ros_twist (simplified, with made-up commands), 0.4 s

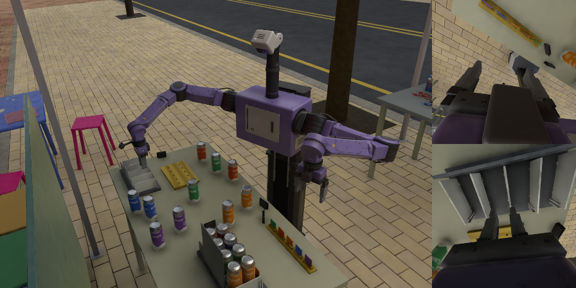R 518 -471 101, 0 -1 -100, -35 -94 1, 27. L 351 390 230, 0 0 -100, 0 -100 0, 94. Base. Camera 1323 878 1057, -62 -62 -49, -68 73 -6

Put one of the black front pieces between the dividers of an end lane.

right_twist: {linear: {x: 0.026, y: 0.298, z: -0.002}, angular: {x: 0.00, y: 0.00, z: 0.00}}
right_gripper: {position: 0.027}
left_twist: {linear: {x: 0.000, y: 0.000, z: 0.000}, angular: {x: 0.00, y: 0.00, z: 0.00}}
left_gripper: {position: 0.094}
cmd_vel: {linear: {x: 0.000, y: 0.000}, angular: {z: 0.000}}
